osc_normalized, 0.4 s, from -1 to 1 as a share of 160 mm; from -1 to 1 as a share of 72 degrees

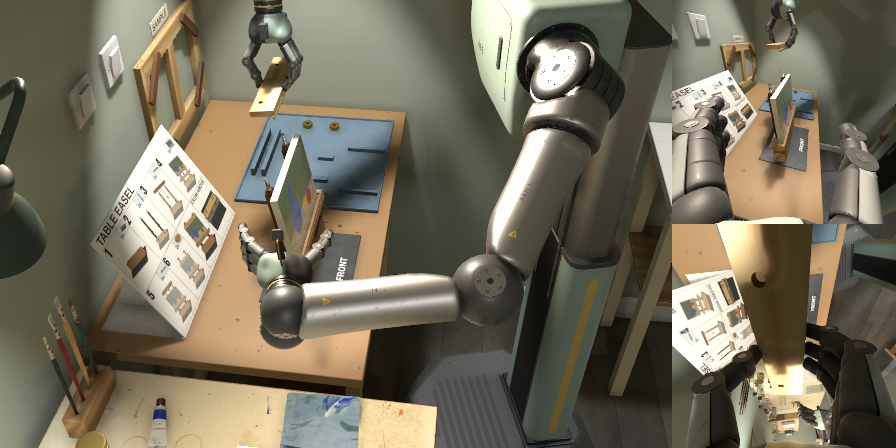R 525 -257 416, 1 26 -96, -96 27 6, 45, tips 0 -34 144, 23 29 147, 0 29 146, -23 29 147. L 535 188 356, -7 -99 -15, -100 7 -1, 126, tips 0 76 145, 23 -74 147, 0 -74 147, -23 -74 147. Base. Camera 540 1180 1249, -7 -75 -66, -99 12 -3

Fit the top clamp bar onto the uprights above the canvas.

[0.090, 0.588, 0.026, 0.005, 0.038, -0.002, 0.52, 0.000, 0.000, 0.000, 0.000, 0.000, 0.000, 0.000, 0.000, 0.000, 0.000, 0.000, 0.000, 0.001, 0.005, -0.001, 0.000, 0.000, 0.000, -1.00, 0.000, 0.000, 0.000, 0.000, 0.000, 0.000, 0.000, 0.000, 0.000, 0.000, 0.000, 0.000, 0.000, 0.000, 0.000]
